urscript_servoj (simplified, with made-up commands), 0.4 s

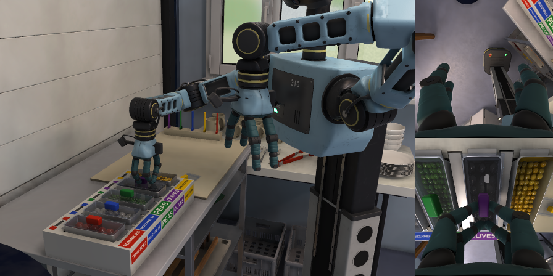R joints 56 47 -62 103 -112 97 -1, 469 -207 112, 0 0 -100, -65 -76 0, 11, tips 18 -14 131, 19 13 131, -19 7 128, -19 -5 128. L joints -11 131 33 127 -48 79 -41, 347 221 338, 0 0 -100, 0 -100 0, 112, tips 19 66 131, 19 -66 131, -19 -66 131, -19 66 131. Torso joints 785. Base. Camera 703 898 619, -34 -88 -32, -93 36 1
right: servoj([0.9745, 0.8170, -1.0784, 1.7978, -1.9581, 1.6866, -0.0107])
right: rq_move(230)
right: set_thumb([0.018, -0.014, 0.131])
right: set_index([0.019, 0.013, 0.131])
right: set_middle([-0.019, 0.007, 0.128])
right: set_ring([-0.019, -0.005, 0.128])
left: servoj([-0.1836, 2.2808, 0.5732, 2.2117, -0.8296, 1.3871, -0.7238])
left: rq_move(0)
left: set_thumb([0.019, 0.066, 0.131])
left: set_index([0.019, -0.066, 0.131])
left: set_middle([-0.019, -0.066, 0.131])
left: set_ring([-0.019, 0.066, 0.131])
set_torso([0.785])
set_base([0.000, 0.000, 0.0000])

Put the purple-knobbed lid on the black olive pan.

right: servoj([0.9732, 0.8097, -1.0824, 1.7955, -1.9629, 1.6851, -0.0054])
right: rq_move(255)
right: set_thumb([0.018, -0.004, 0.127])
right: set_index([0.019, -0.002, 0.124])
right: set_middle([-0.019, 0.001, 0.125])
right: set_ring([-0.019, 0.001, 0.125])
set_base([0.000, 0.000, -0.0003])
